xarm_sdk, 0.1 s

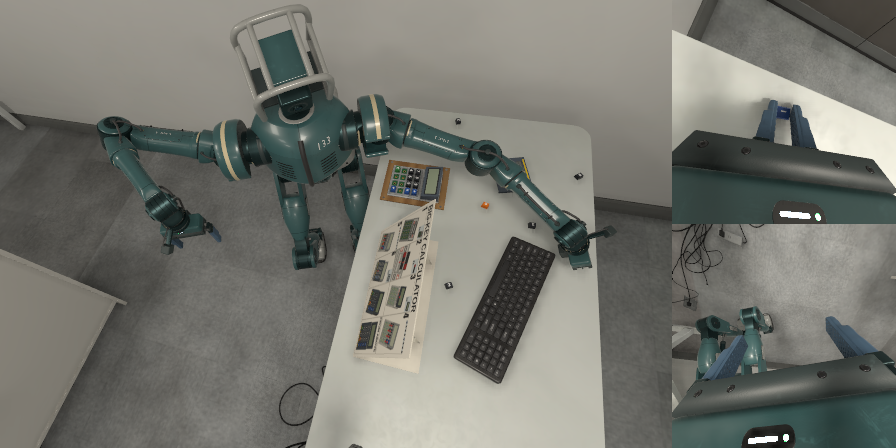R 277 -365 186, 0 0 -100, 0 -100 0, 110. L 465 775 23, 11 51 -85, 98 -20 0, 19. Base. Camera 796 109 1134, -47 -5 -88, 12 99 -12
right.set_servo_cartesian([277.1, -364.8, 186.3, -180.0, -0.1, 0.0])
right.set_gripper_position(850)
left.set_servo_cartesian([465.3, 774.8, 23.2, 179.9, -31.6, 78.5])
left.set_gripper_position(150)
base.move(0.0, 0.0, 0.0)

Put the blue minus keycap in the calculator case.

left.set_servo_cartesian([465.3, 774.8, 31.1, 179.9, -31.6, 78.6])
left.set_gripper_position(126)
base.move(-0.2, 0.1, 0.0)
